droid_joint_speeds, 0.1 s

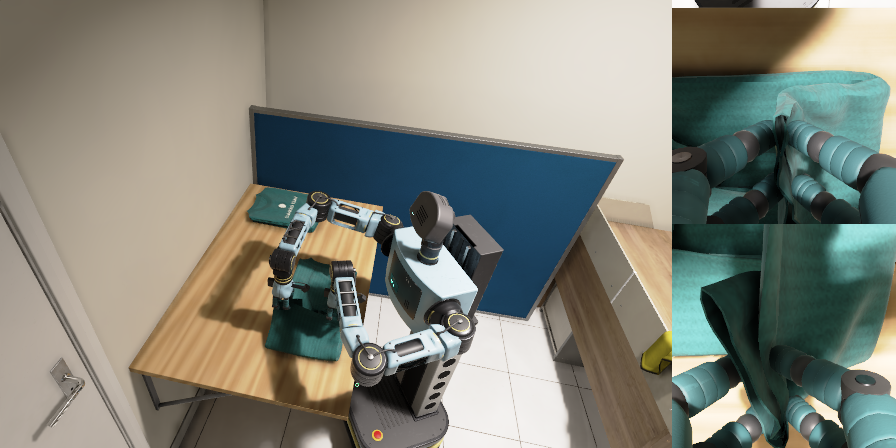R joints 101 39 -98 97 98 -88 -3, 489 -145 128, 0 0 -100, 50 87 0, 0, tips 18 -18 129, 19 -1 129, -19 6 132, -19 -10 132. L joints 84 8 -80 109 -93 101 160, 323 -53 128, 0 0 -100, 50 87 0, 1, tips 19 8 130, 19 -9 131, -19 -5 131, -19 12 130. Torso joints 612. Base. Camera 701 774 1259, -30 -72 -62, -94 32 8

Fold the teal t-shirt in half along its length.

[-0.01, -0.02, 0.00, -0.03, 0.00, 0.00, -0.01, 1.00, 0.000, 0.000, 0.000, 0.000, 0.000, 0.000, 0.000, 0.000, 0.000, 0.000, 0.000, 0.000, 0.00, 0.01, 0.00, -0.01, 0.00, 0.00, -0.02, 1.00, 0.000, 0.000, 0.000, 0.000, 0.000, 0.000, 0.000, 0.000, 0.000, 0.000, 0.000, 0.000, 0.000, -0.144, -0.269, -0.01]
